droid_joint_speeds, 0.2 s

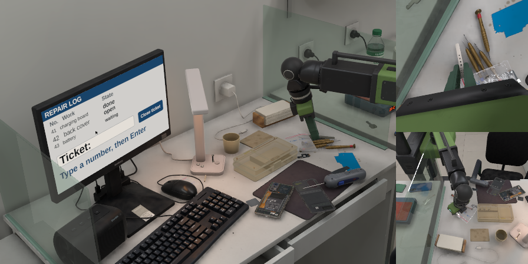R joints 69 132 -11 -105 -25, 215 -565 16, -26 17 -95, 70 71 -7, 11. Torso joints 519. Camera 1571 524 1010, -54 -68 -49, -76 64 -5

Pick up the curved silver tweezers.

[0.00, 0.000, 0.00, 0.00, 0.00, 0.93, 0.000]
